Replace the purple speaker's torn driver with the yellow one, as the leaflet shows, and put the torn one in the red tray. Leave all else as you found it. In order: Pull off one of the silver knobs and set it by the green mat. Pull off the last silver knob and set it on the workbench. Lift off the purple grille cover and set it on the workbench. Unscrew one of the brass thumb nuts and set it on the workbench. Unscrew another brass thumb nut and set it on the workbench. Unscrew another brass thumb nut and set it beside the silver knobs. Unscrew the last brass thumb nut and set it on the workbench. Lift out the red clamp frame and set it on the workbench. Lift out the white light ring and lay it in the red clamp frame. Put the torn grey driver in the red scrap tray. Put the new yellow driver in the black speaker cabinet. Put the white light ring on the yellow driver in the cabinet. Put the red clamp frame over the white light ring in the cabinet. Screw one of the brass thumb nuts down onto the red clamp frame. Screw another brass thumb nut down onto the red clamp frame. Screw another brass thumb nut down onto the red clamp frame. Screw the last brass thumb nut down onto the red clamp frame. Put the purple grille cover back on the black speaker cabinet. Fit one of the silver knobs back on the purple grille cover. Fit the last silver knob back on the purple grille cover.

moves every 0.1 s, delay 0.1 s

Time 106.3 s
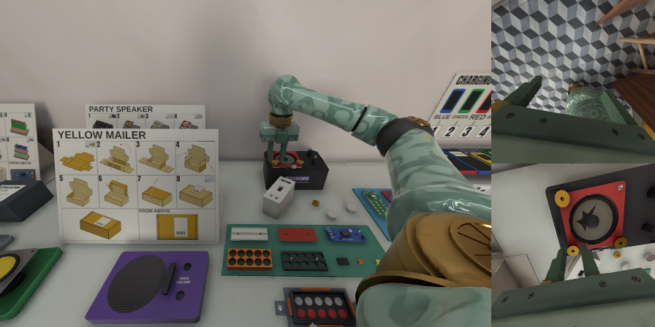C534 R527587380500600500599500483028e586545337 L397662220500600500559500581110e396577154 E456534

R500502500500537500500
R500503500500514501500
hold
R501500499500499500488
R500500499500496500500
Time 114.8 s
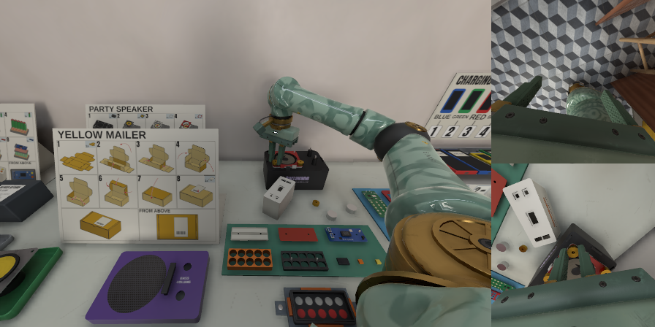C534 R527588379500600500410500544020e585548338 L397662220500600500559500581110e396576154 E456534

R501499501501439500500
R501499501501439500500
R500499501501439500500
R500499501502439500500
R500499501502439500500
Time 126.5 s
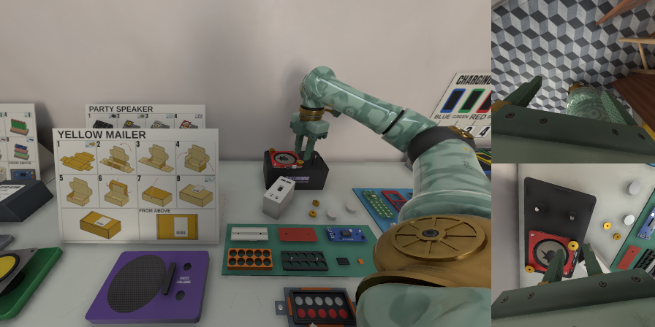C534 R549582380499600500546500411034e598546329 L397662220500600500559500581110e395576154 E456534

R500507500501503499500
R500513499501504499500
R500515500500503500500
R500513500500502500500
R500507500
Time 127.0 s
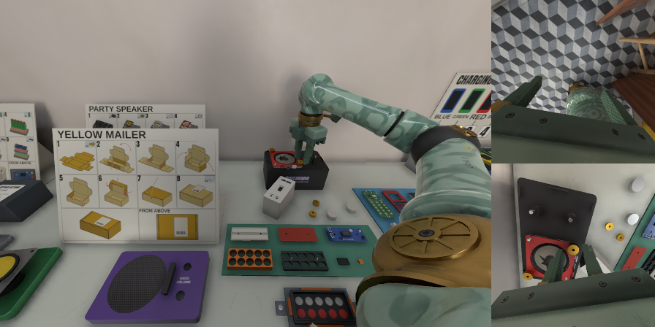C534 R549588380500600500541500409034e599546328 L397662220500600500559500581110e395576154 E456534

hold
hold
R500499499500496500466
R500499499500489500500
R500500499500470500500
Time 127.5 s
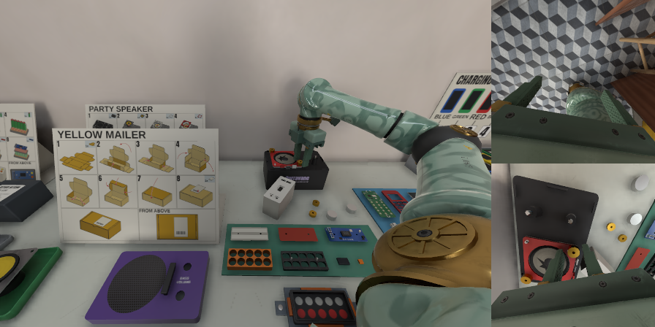C534 R549589379501600500545500410020e599546328 L397662220500600500559500581110e395576154 E456534

R500500500500452500500
R500500500500443500500
R500500500500441499500
R500500500500440499500
R500500500500440499500
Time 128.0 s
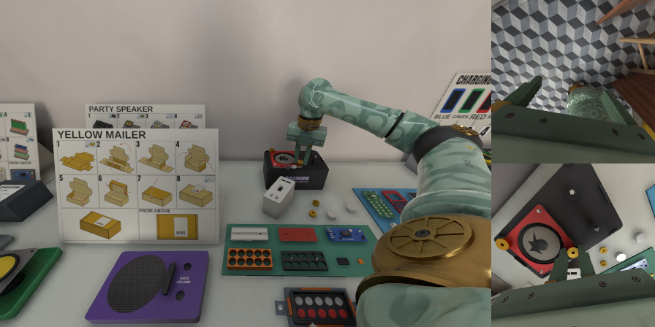C534 R549589380500600500598500480020e599546328 L397662220500600500559500581110e395576154 E456534

R500500500500441499500
R500500500500441499500
R501500500500441499500
R501500500501441499500
R501500500501441499500
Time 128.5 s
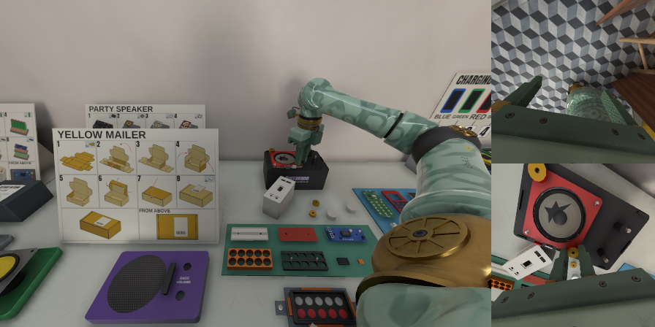C534 R549589380500600500564500577020e599546328 L397662220500600500559500581110e396576154 E456534

R500500500501441499500
R500500500500440499500
R500500500500441499500
R501500500501440499500
R501500500501441499500
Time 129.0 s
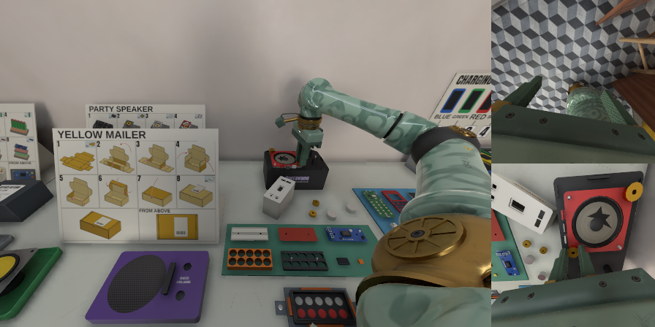C534 R549589379500600500463500593020e599546328 L397662220500600500559500581110e395576154 E456534

R501500500500441499500
R500500500500441499500
R500500500500441499500
R500500500500441499500
R500500500500441499500
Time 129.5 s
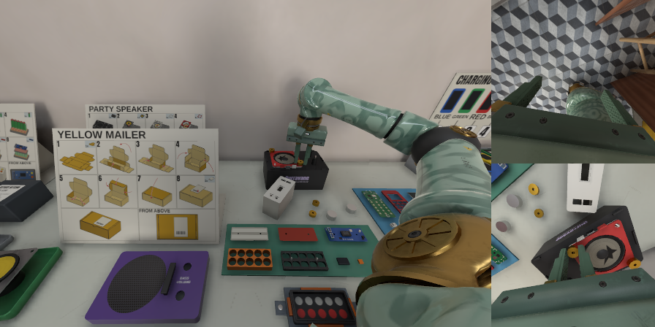C534 R549589379500600500401500511020e599546328 L397662220500600500559500581110e395576154 E456534

R500500500500441499500
R500500500500441500500
R500500500500440500500
R500500500500440500500
R500500500500445500500e499505500
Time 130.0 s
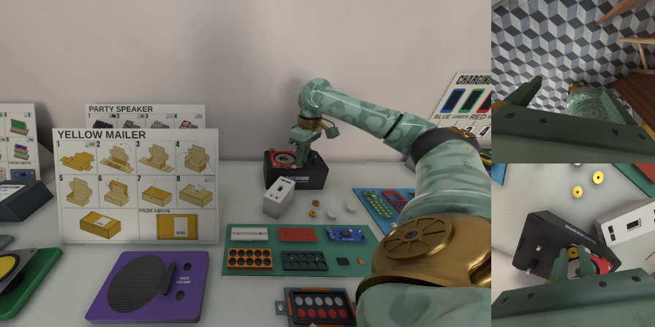C534 R549589379500600500444500417020e599547328 L397662220500600500559500581110e395576154 E456534

R500500500500465500500
hold
R499500500501498500500
hold
hold
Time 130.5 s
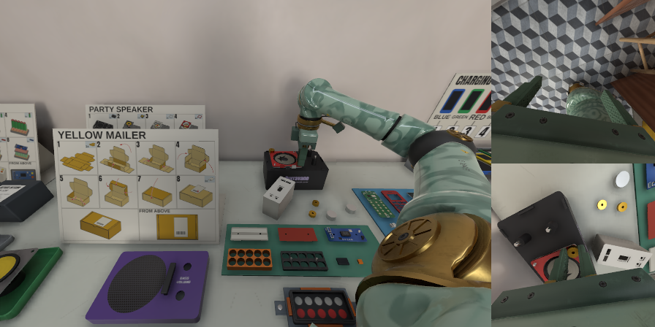C534 R549589380500600500482500402020e599548328 L397662220500600500559500581110e395577155 E456534

R500498500500508500510
R500496500500518500509
R500496500500536500500
R501498500500552501500
R501499500500559501500
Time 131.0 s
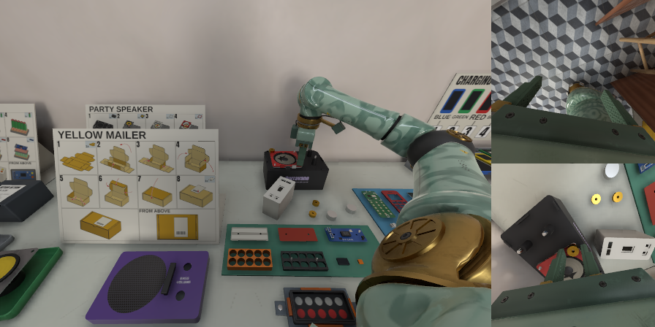C534 R549588380500600500447500415029e598548329 L397662220500600500559500581110e395577155 E456534

R501499500500561500500
R500499500500561500500
R500500500500561501500
R500500500501561501500
R501499499500561500500
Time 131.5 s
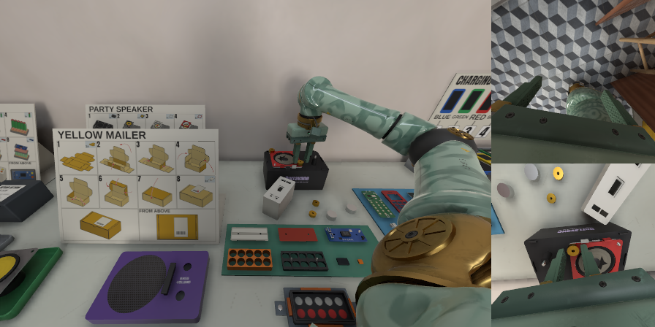C534 R549588380500600500400500509029e599546328 L397662220500600500559500581110e396577154 E456534

R500499499500562500500
R500500500500562501500
R500500500500561501500
R500499499500561501500
R500500499500561500500
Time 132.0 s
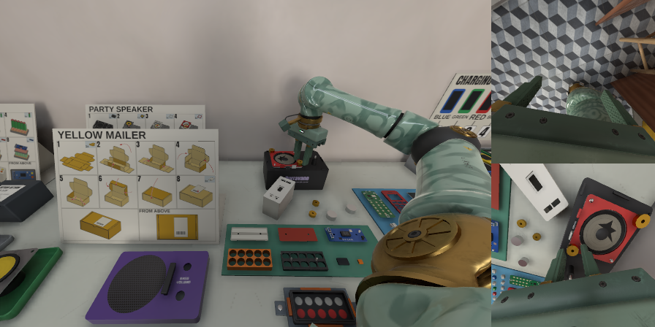C534 R549588380500600500465500594029e599546328 L397662220500600500559500581110e395577155 E456534

R501500500500561501500
R500500500500561501500
R501499499500561501500
R500499499499562501500
R500499500500561501500
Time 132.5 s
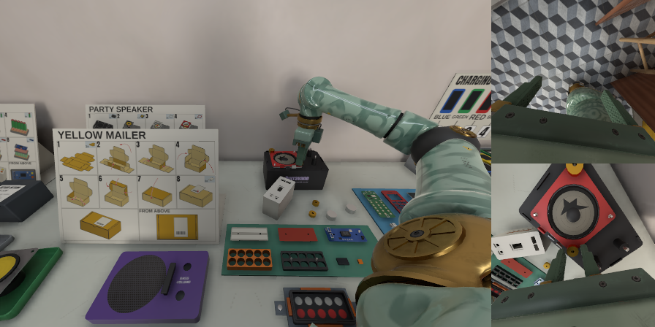C534 R549588380500600501568499573029e599546328 L397662220500600500559500581110e396577155 E456534

R500500500500561501500
R500500500500561501500
R501500499500562501500
R501500499500562501500
R500499500500561501500
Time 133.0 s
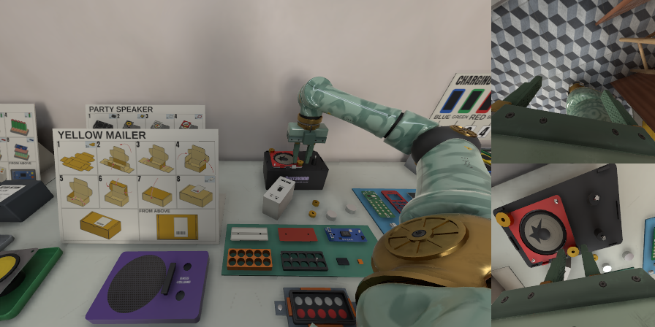C534 R549588380500600501595500470029e599545328 L397662220500600500559500581110e395577155 E456534

R500499500500557501500
R500501500500536500500
R500503500500515500500
R500503500
hold
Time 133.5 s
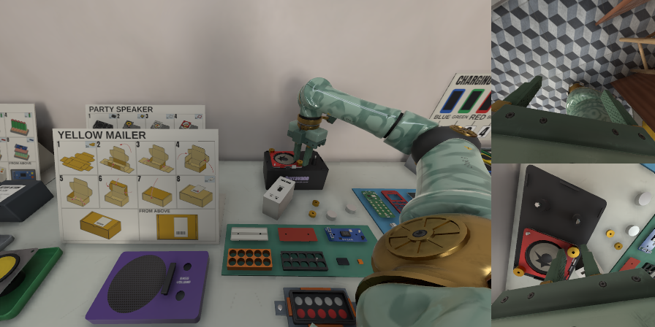C534 R549589380500600500557500417029e599546328 L397662220500600500559500581110e395577155 E456534

hold
hold
R500499499500492500487
R500499499500482500500
R500500500500464500500
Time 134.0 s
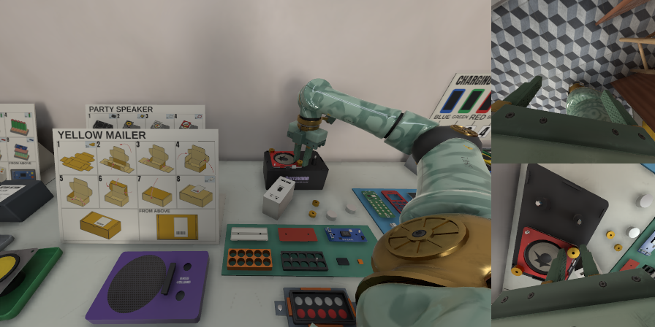C534 R549589380500600500566500425020e599546328 L397662220500600500559500581110e395577155 E456534

R501500500500448499500
R501500500500440499500
R501500500500439499494
R501500500500439499500
R501500500500439499500
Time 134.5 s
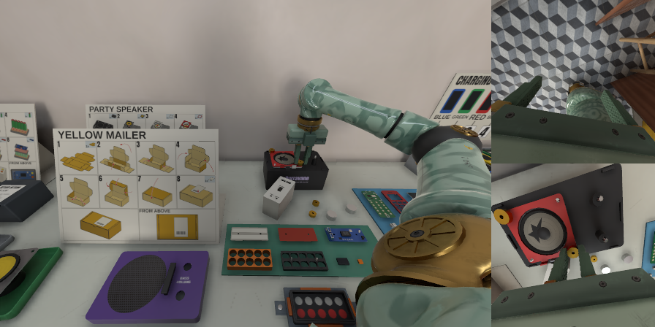C534 R549589380500600500598500518020e599546328 L397662220500600500559500581110e396577155 E456534

R501500500500438499500
R501500500500439499500
R501500500501438499500
R501500500501438499500
R501500500501439499500
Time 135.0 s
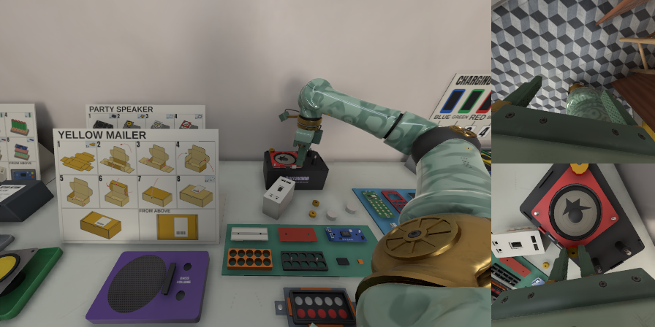C534 R549589380500600500526500596020e599546328 L397662220500600500559500581110e396577155 E456534

R501500500501439499500
R501500500501438499500
R501500500500438499500
R501500500500438499500
R501500501501439499500
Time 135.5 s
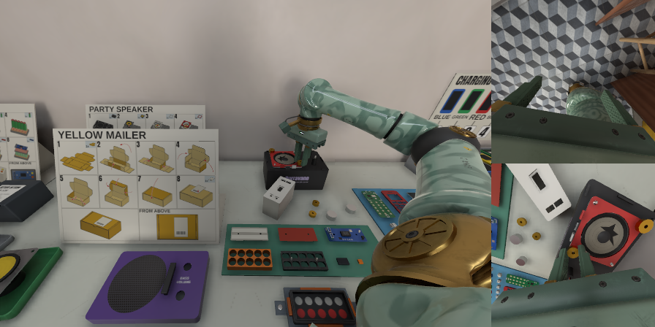C534 R549589379500600500425500566020e599547328 L397662220500600500559500581110e396577155 E456534

R501500501501438499500
R501500501501438499500
R501500501500439499500
R501500501500439499500
R501500501501439499500
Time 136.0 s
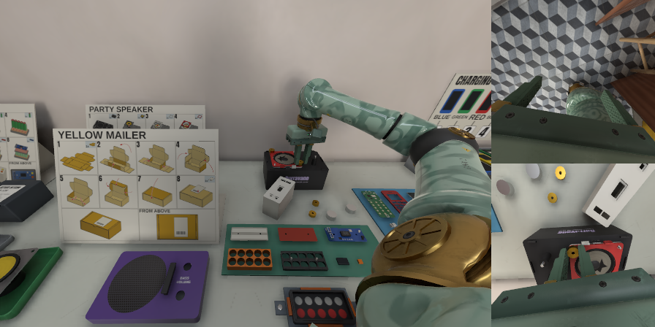C534 R549589380500600499408500462020e599547329 L397662220500600500559500581110e396577155 E456534

R501500501501438500500
R500500501500438499500
R500500501500443499500e500499501
R500500501501464500500
R500500500501486500500
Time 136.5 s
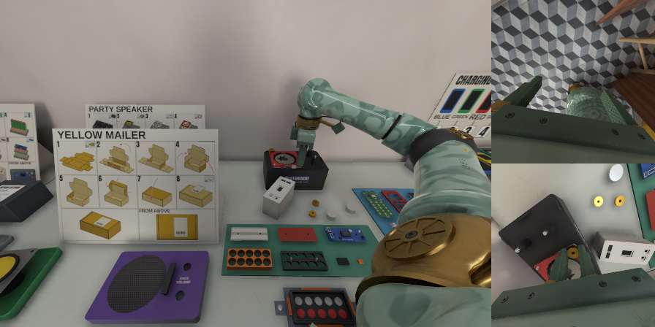C534 R549589380500600500480500402020e599546328 L397662220500600500559500581110e395576155 E456534

hold
R500500500500500500500
R500500500500502500510
R500498500500508500508
R500496500500517501500
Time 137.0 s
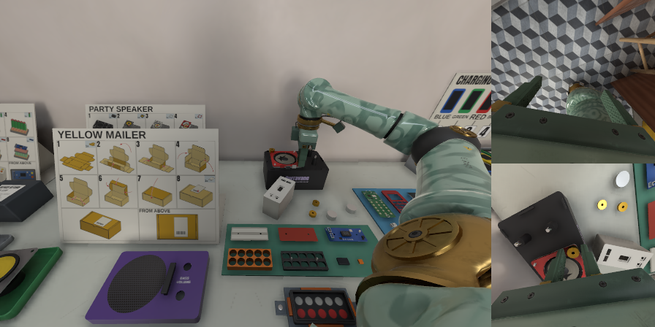C534 R549589379501600500478500402029e599546328 L397662220500600500559500581110e395576154 E456534

R500496500500535501500
R500498500500552501500
R500500500500560501500
R501500500500561500500
R501499499500562500500
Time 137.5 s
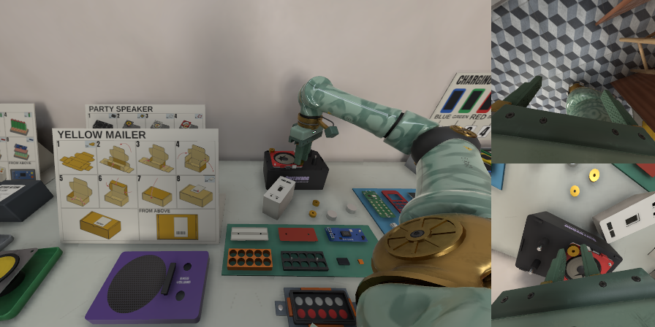C534 R549588380500600500411500455028e599546328 L397662220500600500559500581110e395576154 E456534

R500499499500562501500
R500499500500561501500
R500500500500561500500
R500500500500561500500
R500500499500562501500
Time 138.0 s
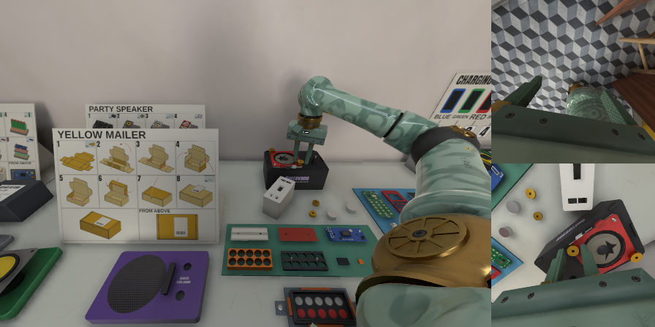C534 R549588380500600500420500560028e599546328 L397662220500600500559500581110e396576154 E456534

R501499499500562501500
R501499499500561500500
R500500500500561500500
R500500500500561501500
R500500500500561501500
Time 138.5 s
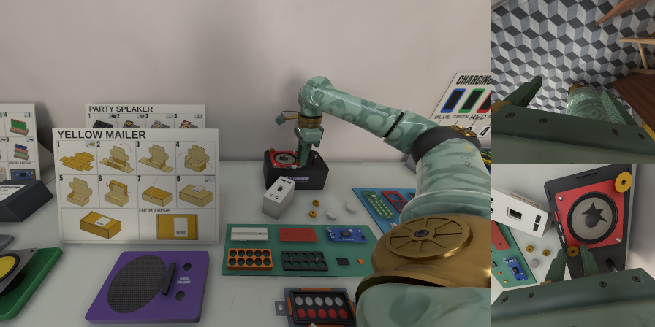C534 R549588380500600500519499598028e599546328 L397662220500600500559500581110e396576154 E456534

R501499499500561501500
R500499499500561501500
R500499500500561501500
R500500500500562501500
R501500500500562501500
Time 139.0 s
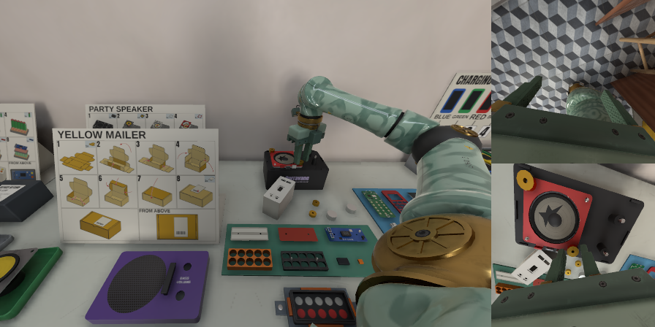C534 R549588380500600501597500525028e599546328 L397662220500600500559500581110e395576154 E456534

R501499499500561501500
R500499499500561501500
R500500500500561501500
R500500500500557501500
R500502500500537500500
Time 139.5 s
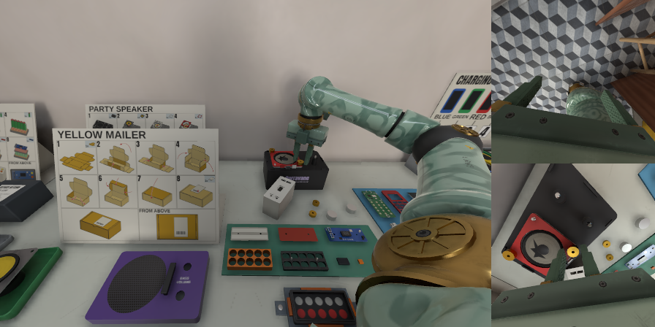C534 R549588380500600501567500426028e599545328 L397662220500600500559500581110e396576154 E456534

R500503499
R500503500500502500500
hold
hold
hold
R500499499500492500488
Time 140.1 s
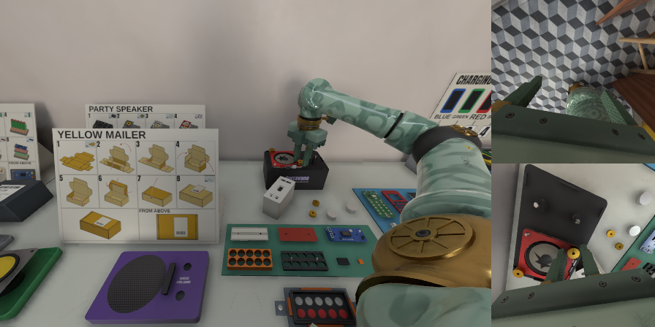C534 R549589380501600500557500418028e599546328 L397662220500600500559500581110e395576154 E456534

R501499499500482500500
R501499499500465500500
R500499500500449499500
R500499500500440499500
R501499500500438499494
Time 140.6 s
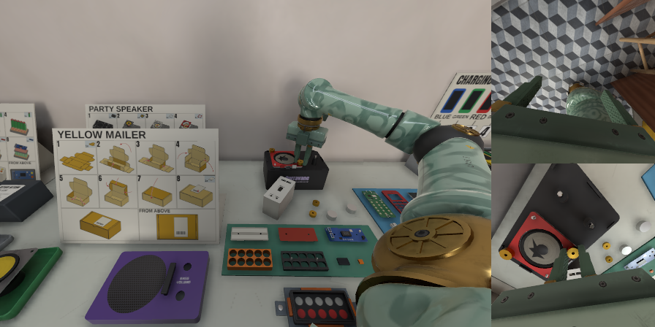C534 R549589380500600501593500463020e599546328 L397662220500600500559500581110e395576154 E456534

R501499499500438499500
R501499499500439499500
R501499499500439499500
R501499500500439499500
R501499500500438499500
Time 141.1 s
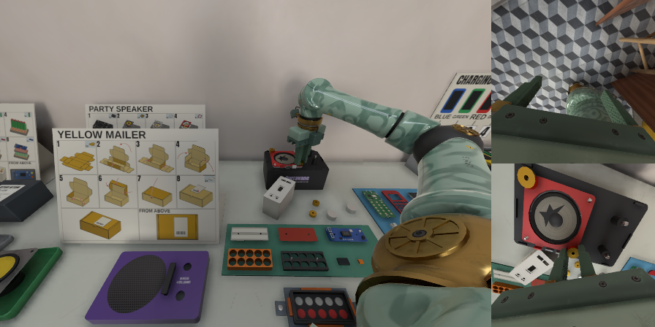C534 R549589380499600500574500568020e599546328 L397662220500600500559500581110e396576154 E456534

R501499500501438499500
R501500500501439499500
R501500500501439499500
R501500500501439499500
R501500500501439499500
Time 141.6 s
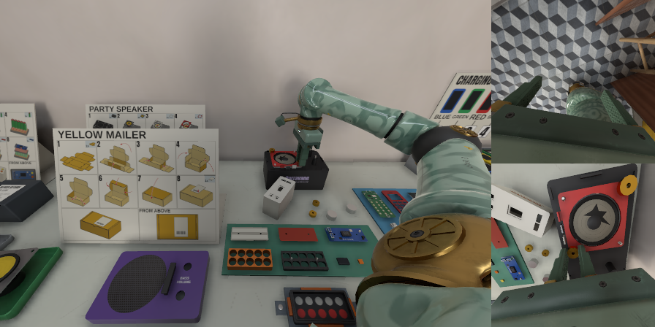C534 R549589379500600500471500596020e599546328 L397662220500600500559500581110e396576155 E456534

R501500500501439499500
R501500501501439499500
R501500501500439499500
R501500501500438499500
R501500501501438499500
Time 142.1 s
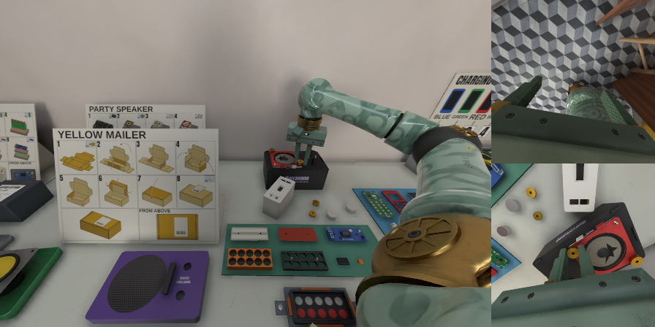C534 R549589379500600499401500516020e599546328 L397662220500600500559500581110e396576155 E456534

R501500501501439499500
R501500501501439499500
R501500501500439499500
R500500501501439499500
R500500501501443499500
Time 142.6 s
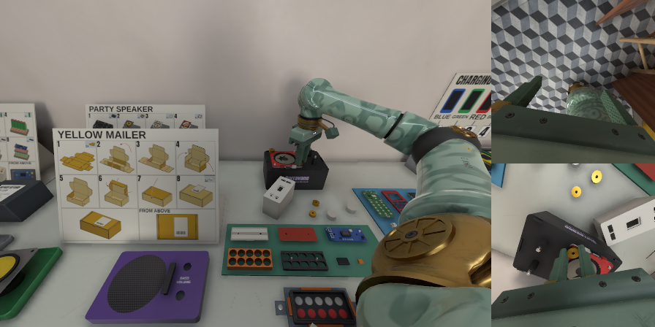C534 R549589379500600500442500418020e599547328 L397662220500600500559500581110e396576155 E456534

R500500501500463500500
hold
hold
hold
R500498500501508500510
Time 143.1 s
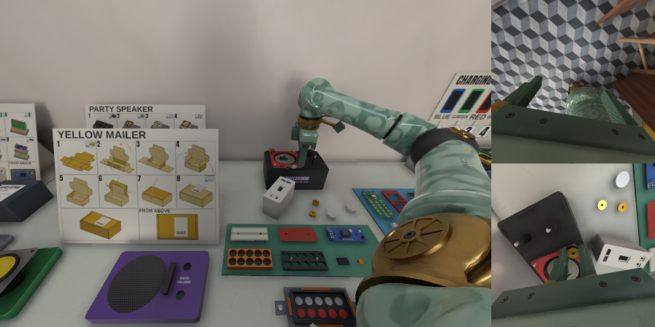C534 R549589380500600500482500402020e599547328 L397662220500600500559500581110e395576155 E456534

R500496500501518500508
R500495500500536501500
R500498500500552501500
R501500500500560500500
R500500499500561500500
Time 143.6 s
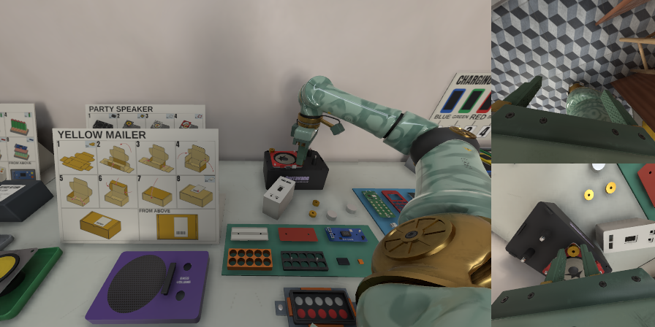C534 R549588380500600500430500428028e599547328 L397662220500600500559500581110e395576154 E456534

R500499499500561501500
R500499500500561501500
R501500500500561501500
R500500499500561500500
R500500499500561500500
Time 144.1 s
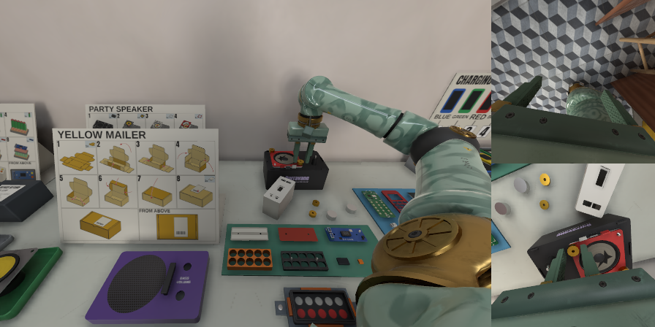C534 R549588380500600500405500531028e599546328 L397662220500600500559500581110e395576154 E456534

R500500500500562501500
R501499500500561501500
R501499500500561500500
R500500499500561500500
R500500499500561501500
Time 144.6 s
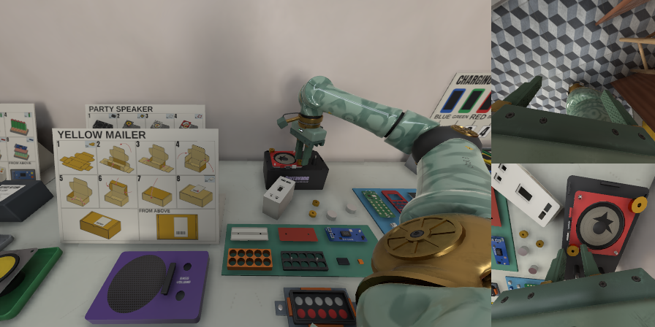C534 R549588380501600500486500599028e599546328 L397662220500600500559500581110e395576154 E456534

R500499500500562501500
R500499500500561501500
R500500500500561501500
R501500499500562501500
R501499499500561501500
